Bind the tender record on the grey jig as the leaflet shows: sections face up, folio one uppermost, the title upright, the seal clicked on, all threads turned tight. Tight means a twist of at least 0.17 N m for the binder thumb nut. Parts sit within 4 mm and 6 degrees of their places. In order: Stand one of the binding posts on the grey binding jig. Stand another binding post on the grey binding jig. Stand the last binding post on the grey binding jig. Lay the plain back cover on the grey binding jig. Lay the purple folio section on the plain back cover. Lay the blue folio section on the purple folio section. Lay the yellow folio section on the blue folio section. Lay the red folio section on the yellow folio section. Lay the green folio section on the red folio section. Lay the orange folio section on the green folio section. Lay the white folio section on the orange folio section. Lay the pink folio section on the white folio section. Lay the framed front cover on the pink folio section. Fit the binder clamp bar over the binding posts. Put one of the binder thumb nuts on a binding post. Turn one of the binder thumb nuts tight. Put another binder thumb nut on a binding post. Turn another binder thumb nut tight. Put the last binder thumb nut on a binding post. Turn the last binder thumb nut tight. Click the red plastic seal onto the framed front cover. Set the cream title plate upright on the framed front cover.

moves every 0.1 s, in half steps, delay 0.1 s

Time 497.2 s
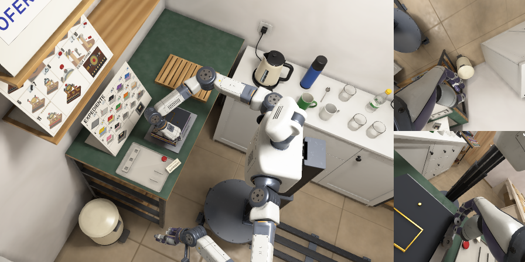C562 R504898444500600497589499454016t515532623i524563625m505562625r490540558l479541553e545824496 L491881311407531519469405504010t515466624i524441625m507440625r490460566l479461559e581810254

R503502501497614499500t502515495l500501498
R503500501500612500500t503517494i499491497m500492496r499501499
R503502501498610501500t503518494e572484570
R503502501498600501500i499490497m500491496r500501499
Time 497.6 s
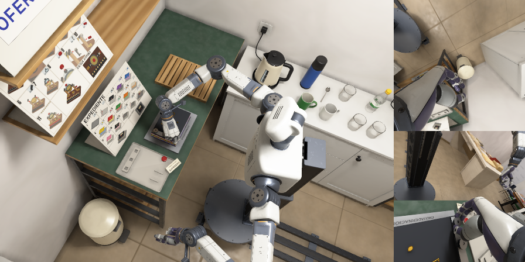C562 R504898444498600498525499403016t514532623i524563624m505562624r490541557l478542551e560823513 L491881311407531519469405504010t515466624i524441625m507440625r490460566l479461559e581810254

R502500499499586503500t503519493i498490497r500502499
R502502499501578502500e527454524
R502500499498562501500e508444510
R502500499498544501500
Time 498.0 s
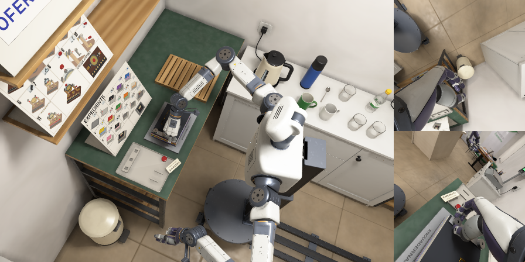C562 R504898444497600500463498407016t515532623i524563625m505562624r490543556l478542551e566814518 L491881311407531519469405504010t515466624i524441625m507440625r490460566l479461559e581810254

R500502500500536500500e487450489
R500500500500534500500e481444481
R502500499500534500500
R503502496499534498500
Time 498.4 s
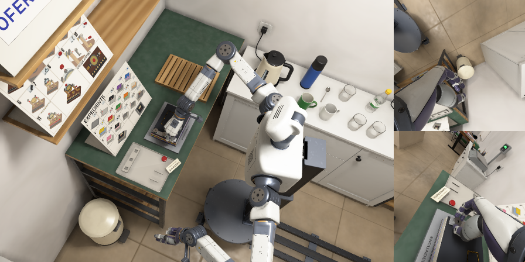C562 R504898444496600500442498419016t515532623i524564625m505562624r490543556l478542551e564805516 L491881311407531519469405504010t515466624i524441625m507440625r490460566l479461559e581810254

R501502497499540498500t502518494
R502502499502554499500
R500502500502570499500e516566512
R497502499500580500500
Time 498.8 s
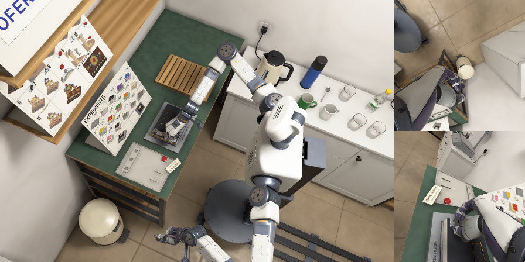C562 R505898444497600501419498441016t514532623i523563625m505562624r490543556l478542551e567813519 L491880311407531519469405504010t515466624i524441625m507440625r490460566l479461559e581810254

R497502499501596502500e473558476
R497502499500608500500t503517494i499491497m501492497
R497502499500614500500e433548436
R497502499502614499500
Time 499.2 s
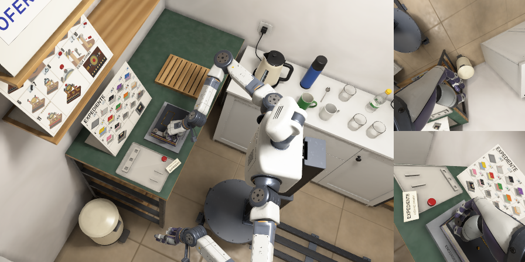C562 R504898444498600502400498505016t514532623i524563625m506562624r490543556l478542551e562825515 L491880311407531519469405504010t515466624i524441625m507440625r490460566l479461559e581810254

R499502498502614499500e433542418
R499500498501612497500m499492497
R499500498501600497500t503516495e449516428
R499502498503578496500e455484443
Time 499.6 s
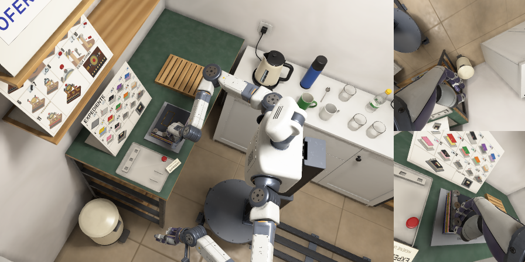C562 R504898444499600502438498578016t514532623i524563624m506562625r490543556l478542551e549834499 L491881311407531519469405504010t515466624i524441625m507440625r490460566l479461559e581810254

R500500500503544496500
R502500499
hold
hold
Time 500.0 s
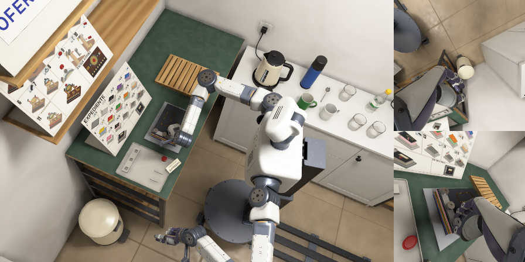C562 R504898443501600502469498595016t514532623i524563624m506562625r490543556l478542551e544832492 L491881311407531519469405504010t515466624i524441625m507440625r490460566l479461559e581810254

hold
hold
hold
hold
R502500499500498500500t502511497i498494498m500495498e497490499
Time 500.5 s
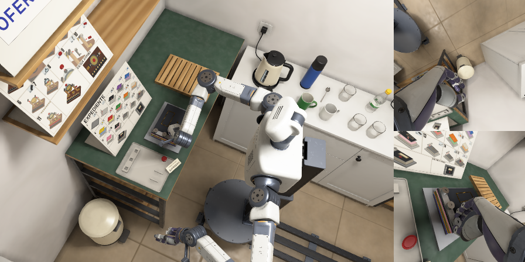C562 R504898443502600502469498595016t514532623i524563624m506562625r490543556l478542551e544832491 L491881311407531519469405504010t515466624i524441625m507440625r490460566l479461559e581810254

R502500499500486500500t501503500i500499500m500499500e496472505
R502500499500450500500t500499500i500501500m500502500e505458522
R502500499500414500500t500497500i500503500m500504500
R503500501500396500500t499495500i500504500m500504500
